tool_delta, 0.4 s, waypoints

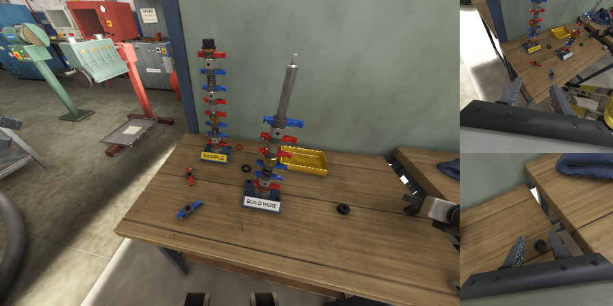R 547 398 234, 35 63 69, 89 -1 -45, 46. L -372 142 213, 63 64 44, 57 0 -82, 56. Base. Head 0 42. Camera 445, 0 66 75, 100 0 0

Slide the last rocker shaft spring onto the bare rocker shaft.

R475503514500500500500 L500500500 B500500500 E500499
